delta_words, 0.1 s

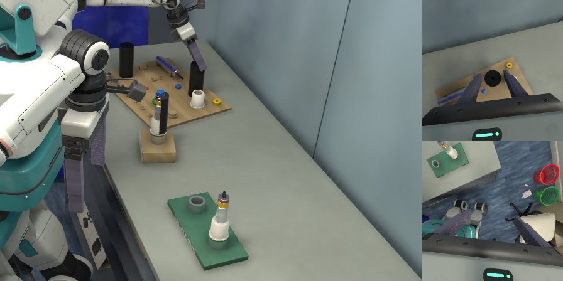R -156 713 883, 0 100 0, -12 0 -99, 128. L 51 963 1879, 43 89 15, 32 0 -95, 64. Base. Camera 1864, 5 56 82, 100 -10 0

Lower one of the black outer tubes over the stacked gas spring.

R right 0 L left 1 down 19 tipaway 0 B500500500
